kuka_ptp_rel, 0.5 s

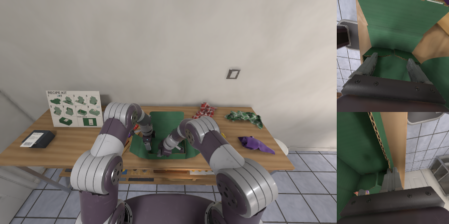R joints -23 20 60 72 58 30 -119, 400 59 919, -1 45 -89, -100 -1 1, 3. L joints -8 33 32 83 0 32 -82, 478 130 935, 1 0 -100, 100 -1 1, 82. Torso joints 775. Base. Camera 23 0 1656, 72 0 -69, 0 -100 0

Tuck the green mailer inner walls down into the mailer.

R: PTP_REL {A1 8.00, A2 -9.82, A3 -8.00, A4 13.84, A5 -13.24, A6 1.69, A7 16.57}
R: GRIP(33.6)
L: PTP_REL {A1 -0.20, A2 -0.45, A3 0.33, A4 0.59, A5 -0.02, A6 -0.51, A7 0.22}
L: GRIP(82.0)
